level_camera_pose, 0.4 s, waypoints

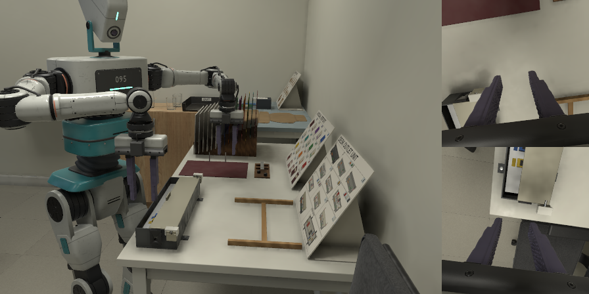R -204 403 980, 1 100 -1, 100 -1 -10, 46. L 27 424 1500, 0 100 0, 99 0 -10, 46. Base. Camera 579, 0 26 97, 100 -1 0
R449601495501600499600499490046 L507606625500600500599500490046 B500500500

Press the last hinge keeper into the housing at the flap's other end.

R442596495500600500600500490046
